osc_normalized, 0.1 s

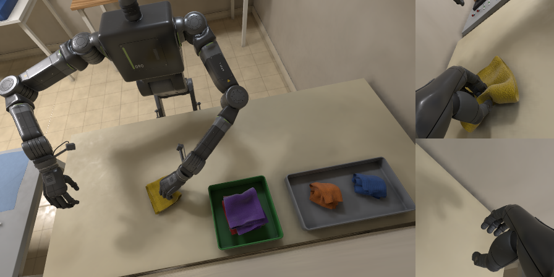R 539 -354 153, 16 3 -99, 97 20 17, 47, tips 15 16 124, 21 78 125, 4 78 125, -13 78 121, -28 80 109. L 536 -7 25, 6 -17 -98, -30 94 -18, 7, tips 17 -42 121, 21 -64 125, 4 -63 125, -13 -59 122, -27 -59 109. Base. Camera 824 210 910, -50 -2 -87, 14 99 -10

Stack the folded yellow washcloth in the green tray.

[0.000, 0.000, 0.000, 0.000, 0.000, 0.000, 0.03, 0.000, 0.000, 0.000, 0.000, 0.000, 0.000, 0.000, 0.000, 0.000, 0.000, 0.000, 0.000, 0.000, 0.000, 0.000, 0.003, -0.010, 0.045, -0.011, 0.006, -0.001, 1.00, 0.000, 0.000, 0.000, 0.000, 0.000, 0.000, 0.000, 0.000, 0.000, 0.000, 0.000, 0.000, 0.000, 0.000, 0.000, 0.000, 0.000, 0.000]
